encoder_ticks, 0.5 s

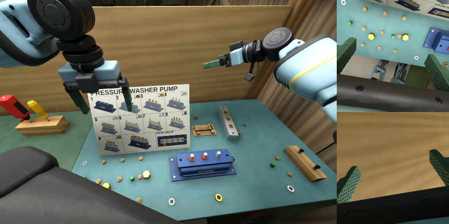R joints 111 8 -72 40 116 -52 135, 728 29 338, 37 81 -46, -91 42 0, 110. L joints 139 63 -91 125 116 -102 90, 350 279 314, -1 -1 -100, 42 -91 0, 110. Torso joints 462. Base. Camera 157 30 544, 69 25 -68, 34 -94 0
3307,2137,1230,2500,3370,1452,3589,110,3625,2769,1008,3473,3364,886,3069,110,462,0,0,2048

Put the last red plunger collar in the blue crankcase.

3306,2139,1230,2504,3370,1452,3590,110,3626,2767,1008,3474,3365,887,3071,110,462,5,37,2004
